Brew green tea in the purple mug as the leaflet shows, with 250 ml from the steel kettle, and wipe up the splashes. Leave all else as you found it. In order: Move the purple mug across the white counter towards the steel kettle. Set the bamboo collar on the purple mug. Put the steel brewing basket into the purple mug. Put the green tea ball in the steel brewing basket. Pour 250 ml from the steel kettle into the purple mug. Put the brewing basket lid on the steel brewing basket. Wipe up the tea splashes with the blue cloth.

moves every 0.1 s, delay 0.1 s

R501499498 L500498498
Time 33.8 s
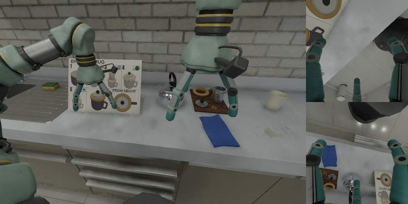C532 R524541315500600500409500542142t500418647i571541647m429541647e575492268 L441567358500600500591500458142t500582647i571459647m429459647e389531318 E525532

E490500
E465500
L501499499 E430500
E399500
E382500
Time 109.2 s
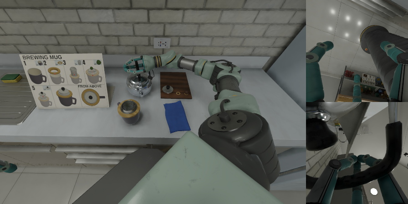C549 R463592392402512485506445417000t500492647i508505647m494504648e572575351 L401581258500600500564500577117t500567647i557467647m443467647e366530197 E456548

R501479481510500501500
R498475481509501500500m505496498
R494471480508501499500
R490468479
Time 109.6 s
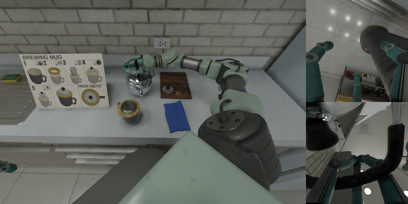C549 R463585386401511487506452412000t500492648i507505647m494504649e577572350 L401581258500600500564500577117t500567647i557467647m443467647e366530197 E456548

R487465479505502499500m505497497
R484466477
R482466476503503499500
R481469475503503500500
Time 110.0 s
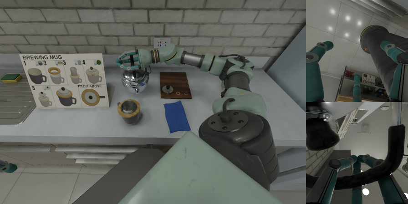C549 R458576380401511489505454411000t500492648i507505647m494503648e578569350 L401581258500600500564500577117t500567647i557467647m443467647e366530197 E456548

R482471477
R484476479502502500500
R486479482
R490484486502502499500
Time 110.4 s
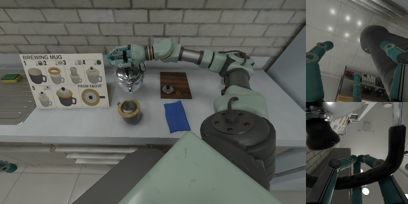C548 R451567373401509492503455411000t500492648i507505647m494503648e576565352 L402581258500600500564500577117t500567647i557467647m443467647e366530197 E456548

R493487490
R496492493
R498494495
hold
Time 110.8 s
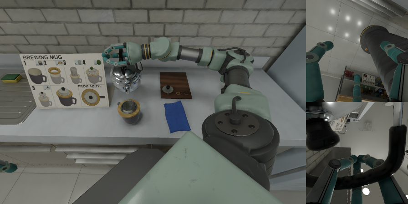C548 R449565371401509493502455411000t500492648i507505647m494503648e575563353 L402581258500600500564500577117t500567647i557467647m443467647e366530197 E456548

hold
hold
hold
hold
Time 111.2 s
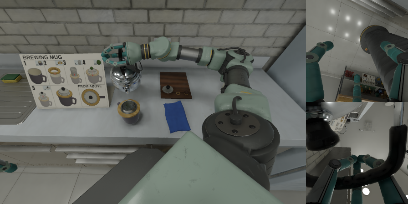C549 R449564371401509493502455411000t500492648i507505647m494503648e575563353 L402581258500600500564500577117t500567647i557467647m443467647e366530197 E456548

hold
R502498498
hold
hold
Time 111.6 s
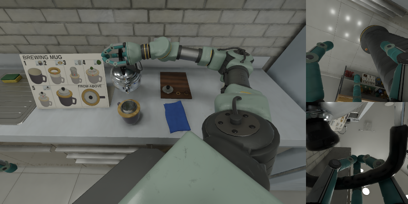C548 R449565371401509493502455411000t500492648i507505647m494503648e575563353 L402581258500600500564500577117t500567647i557467647m443467647e366530197 E456548

hold
hold
hold
hold
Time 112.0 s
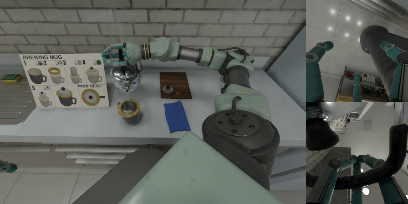C549 R449565371401509493502455411000t500492648i507505647m494503648e575563353 L402581258500600500564500577117t500567647i557467647m443467647e366530197 E456548

hold
R501498497503500498500
R501500497504500499500
R501501496
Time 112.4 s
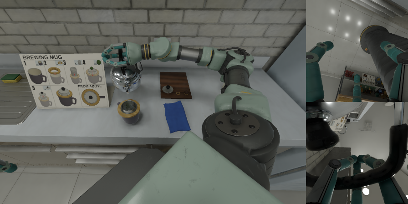C548 R449565370401509493502455411000t500492648i507505647m494503648e575563353 L402581258500600500564500577117t500567647i557467647m443467647e366530197 E456548

R501503495505500499500
R501504494506500499500
R501506493506500499500
R501507493507500499500
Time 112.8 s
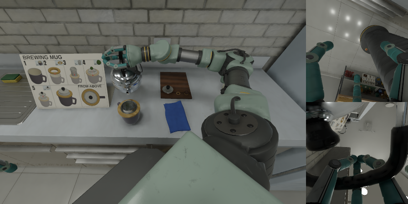C549 R449567369401508494502459409000t500492648i507505647m494503648e576564352 L402581258500600500564500577117t500567647i557467647m443467647e366530197 E456548

R501507492508500499500
R500508491508499499500
R501506491508499499500
R501505491509500499500
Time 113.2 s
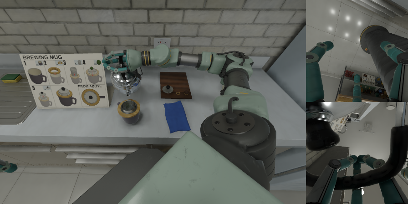C548 R449570367401508494503465407000t500492648i507505647m494503648e576566352 L402581258500600500564500577117t500567647i557467647m443467647e366530197 E456548

R502503490510500499500
R502502490510500500500
R503500489511499500500
R503500489511500500500
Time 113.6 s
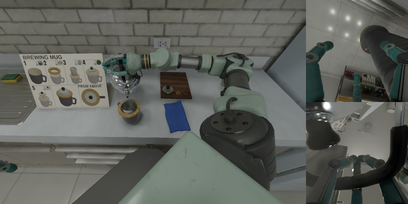C548 R449572364400507495503472404000t500492648i507505647m494503648e577568351 L402581258500600500564500577117t500567647i557467647m443467647e366530197 E456548

R503498489512500500500
R503498488512500499500
R503498489512500499500
R503498489512500500500
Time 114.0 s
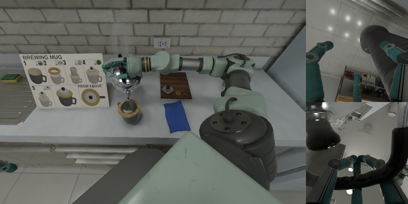C548 R450572361400507496503483402000t500492648i507506647m494504648e578567351 L402581258500600500564500577117t500567647i557467647m443467647e366530197 E456548

R503498490511500500500
R503499490510499500500
R503498492509499499500
R503499494508500499500
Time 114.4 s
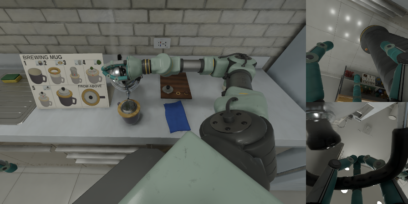C548 R450572359400506496503490401000t500492648i507506647m494503648e579566350 L402581258500600500564500577117t500567647i557467647m443467647e366530197 E456548

R503498495507500499500
R502498496506500499500
hold
R502498499
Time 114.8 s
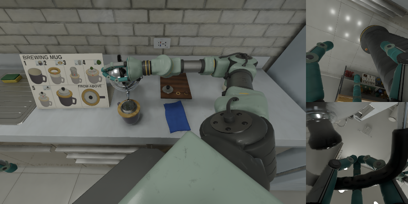C548 R450573357400506496503494400000t500492648i507506647m494503648e579566350 L402581258500600500564500577117t500567647i557467647m443467647e366530197 E456548

R502498499504500499500
hold
R502498499
hold
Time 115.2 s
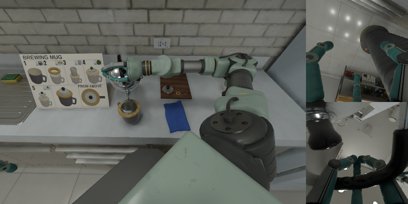C548 R450573357400505496503495400000t500492648i507506647m494503648e579566350 L402581258500600500564500577117t500567647i557467647m443467647e366530197 E456548

hold
hold
hold
hold
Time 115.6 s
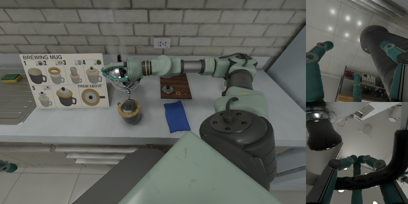C548 R450573357400505496503495400000t500492648i507506647m494503648e579566350 L402581258500600500564500577117t500567647i557467647m443467647e366530197 E456548

R503498500
hold
hold
hold
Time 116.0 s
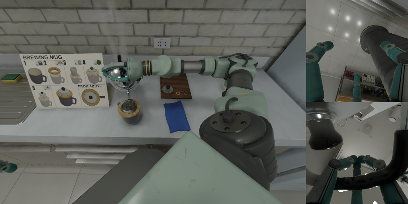C548 R451573357400505496503495400000t500492648i507506647m494503648e579566350 L402581258500600500564500577117t500567647i557467647m443467647e366530197 E456548

hold
hold
R502498499
hold
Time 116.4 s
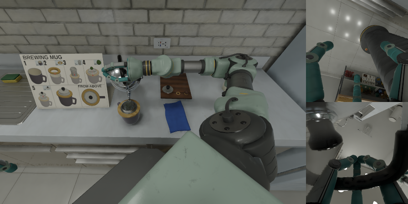C548 R451573357400505496503495400000t500492648i507506647m494503648e579567350 L402581258500600500564500577117t500567647i557467647m443467647e366530197 E456548

hold
hold
hold
hold
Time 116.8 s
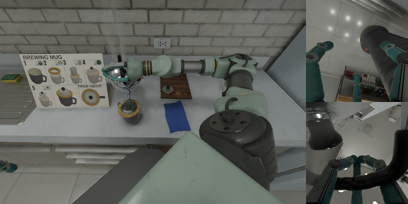C548 R451573357400505496503495400000t500492648i507506647m494503648e579567350 L402581258500600500564500577117t500567647i557467647m443467647e366530197 E456548

hold
hold
hold
hold
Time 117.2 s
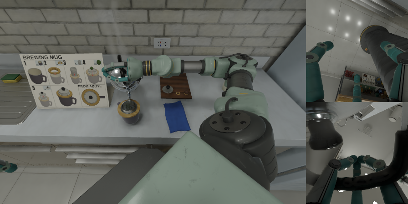C548 R451573357400505496503495400000t500492647i507506647m494503648e579567350 L402581258500600500564500577117t500567647i557467647m443467647e366530197 E456548

hold
hold
hold
hold
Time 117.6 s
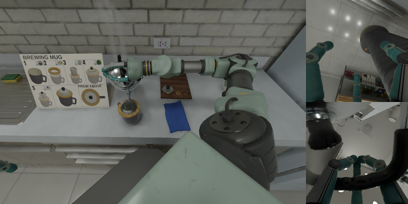C548 R451573357400505496503495400000t500492648i507506647m494503648e579567350 L402581258500600500564500577117t500567647i557467647m443467647e366530197 E456548

hold
hold
hold
hold
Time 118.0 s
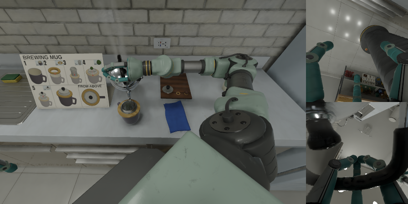C548 R451573357400505496503495400000t500492648i507506647m494503648e579567350 L402581258500600500564500577117t500567647i557467647m443467647e366530197 E456548

hold
hold
hold
hold
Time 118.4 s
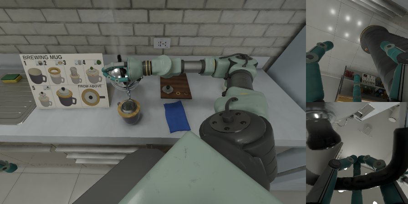C548 R451573357400505496503495400000t500492648i507506647m494503648e579567350 L402581258500600500564500577117t500567647i557467647m443467647e366530197 E456548

hold
hold
hold
hold
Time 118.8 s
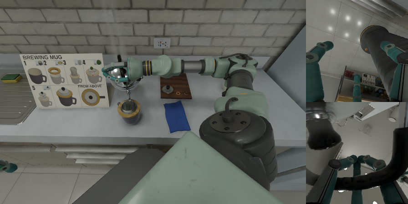C548 R451573357400506496503495400000t500492648i507506647m494503648e579567350 L402581258500600500564500577117t500567647i557467647m443467647e366530197 E456548

hold
hold
hold
hold
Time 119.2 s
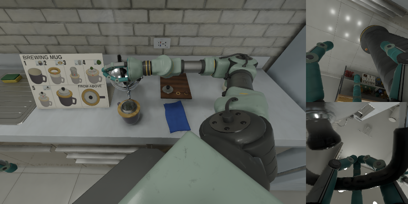C548 R451573357400506496503495400000t500492648i507506647m494503648e579567350 L401581258500600500564500577117t500567647i557467647m443467647e366530197 E456548

hold
hold
hold
hold
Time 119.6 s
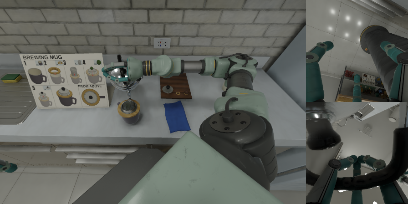C548 R451573357400506496503495400000t500492648i507506647m494503648e579567350 L402581258500600500564500577117t500567647i557467647m443467647e366530197 E456548

hold
hold
hold
hold
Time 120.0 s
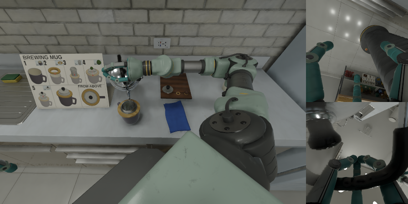C548 R451573357400506496503495400000t500492648i507506647m494503648e579566350 L401581258500600500564500577117t500567647i557467647m443467647e366530197 E456548

hold
hold
hold
hold
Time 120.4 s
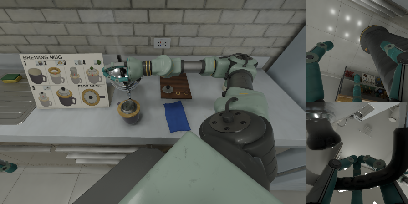C548 R451573357400506496503495400000t500492648i507506647m494503648e579566350 L401581258500600500564500577117t500567647i557467647m443467647e366530197 E456548

hold
hold
hold
hold
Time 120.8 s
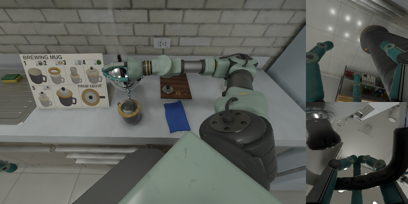C548 R451573357400506496503495400000t500492648i507506647m494503648e579566350 L401581258500600500564500577117t500567647i557467647m443467647e366530197 E456548

hold
hold
hold
hold
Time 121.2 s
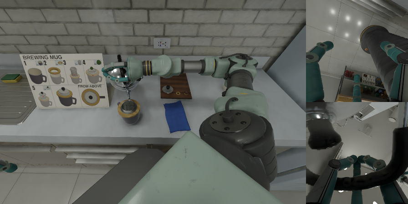C548 R451573357400506496503495400000t500492648i507506647m494503648e579566350 L401581258500600500564500577117t500567647i557467647m443467647e366530197 E456548

hold
hold
hold
hold
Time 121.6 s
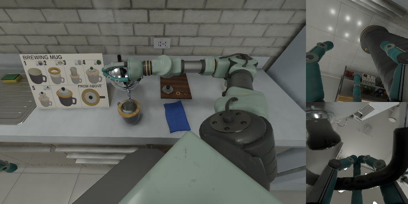C548 R451573357400506496503495400000t500492648i507506647m494503648e579566350 L401581258500600500564500577117t500567647i557467647m443467647e366530197 E456548

hold
hold
hold
hold
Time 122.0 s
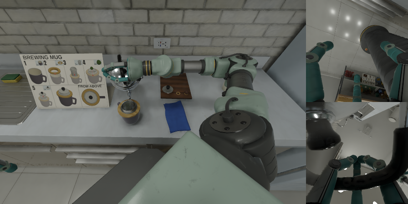C548 R451573357400506496503495400000t500492648i507506647m494503648e579566350 L401581258500600500564500577117t500567647i557467647m443467647e366530197 E456548

hold
hold
hold
hold
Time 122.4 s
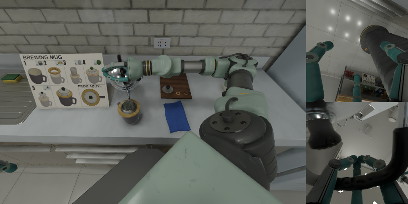C548 R451573357400506496503495400000t500492648i507506647m494503648e579566350 L401581258500600500564500577117t500567647i557467647m443467647e366530197 E456548

hold
hold
hold
hold
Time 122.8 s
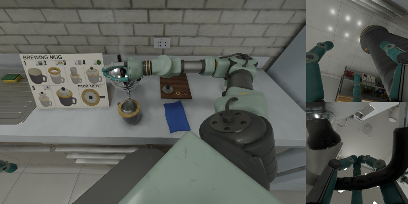C548 R451573357400506496503495400000t500492648i507506647m494503648e579566350 L401581258500600500564500577117t500567647i557467647m443467647e366530197 E456548

hold
hold
hold
hold
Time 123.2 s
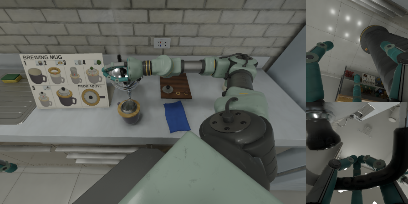C548 R451573357400506496503495400000t500492648i507506647m494503648e579566350 L401581258500600500564500577117t500567647i557467647m443467647e366530197 E456548

hold
hold
hold
hold
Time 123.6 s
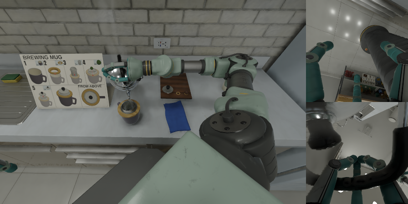C548 R451573357400506496503495400000t500492648i507506647m494503648e579566350 L401581258500600500564500577117t500567647i557467647m443467647e366530197 E456548

hold
hold
hold
hold
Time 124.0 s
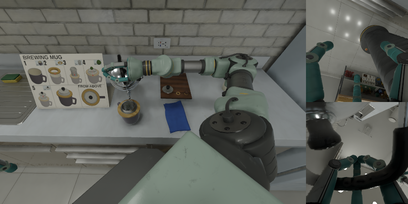C548 R451573357400506496503495400000t500492648i507506647m494503648e579566350 L401581258500600500564500577117t500567647i557467647m443467647e366530197 E456548

hold
hold
hold
hold
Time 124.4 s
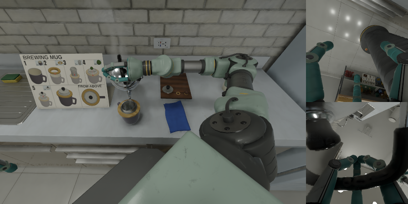C548 R451573357400506496503495400000t500492648i507506647m494503648e579566350 L401581258500600500564500577117t500567647i557467647m443467647e366530197 E456548

hold
hold
hold
hold
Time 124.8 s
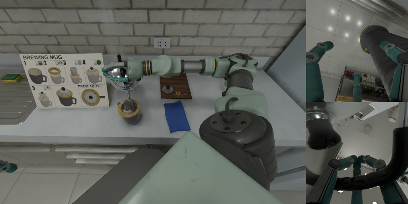C548 R451573357400506496503496400000t500492648i507506647m494503648e579566350 L401581258500600500564500577117t500567647i557467647m443467647e366530197 E456548

hold
hold
hold
R501498500502500499500
